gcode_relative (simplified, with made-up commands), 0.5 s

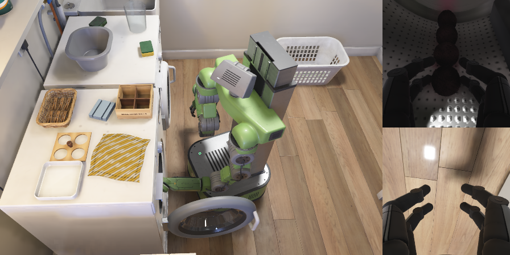R 9 -482 209, 0 -3 -100, 99 -17 0, 50, tips 18 -33 146, 18 33 147, -18 33 147, -18 -33 146. L 636 17 266, 75 -26 -61, -33 -94 0, 38, tips 18 28 146, 18 -26 146, -18 -33 146, -18 33 146. Base. Camera 584 843 1914, -22 -57 -79, -93 36 0

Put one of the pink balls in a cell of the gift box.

T1 G91 G1 X0.0 Y0.0 Z0.0 A0.0 B0.0 C0.0 S50.6
T2 G91 G1 X0.0 Y0.0 Z0.0 A0.0 B0.0 C0.0 S34.7
T2 M100 (thumb) 0.0 2.2 1.6
T2 M100 (index) 0.0 -6.3 2.0
T2 M100 (middle) 0.0 -2.6 2.4
T2 M100 (ring) 0.0 2.6 2.2
